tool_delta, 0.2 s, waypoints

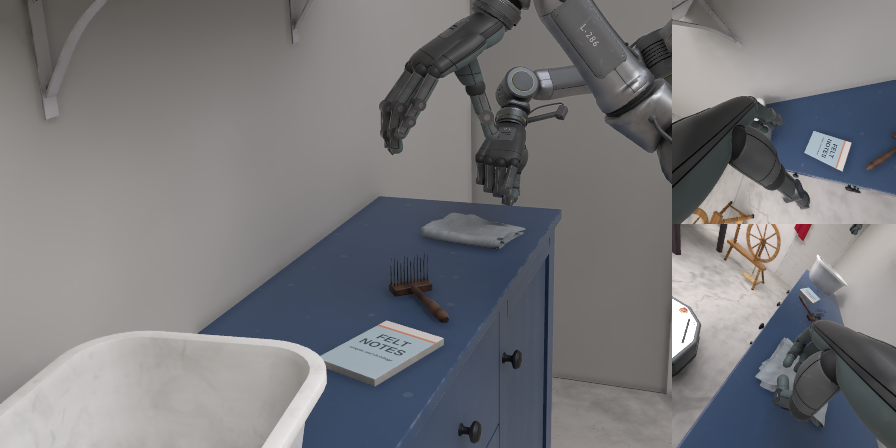R 316 556 1755, -4 100 -6, -39 -7 -92, 5, tips 20 39 128, 21 73 130, 8 52 89, -12 48 78, -25 46 71. L 126 278 1204, 0 100 0, 99 0 17, 114, tips 18 13 147, 25 -124 148, 5 -124 149, -15 -125 145, -33 -123 122. Camera 608, -2 31 95, 100 6 0

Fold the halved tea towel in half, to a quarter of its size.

R504500501500501502499t500499500i500499500m500500500l500500500 L500500500500500500500
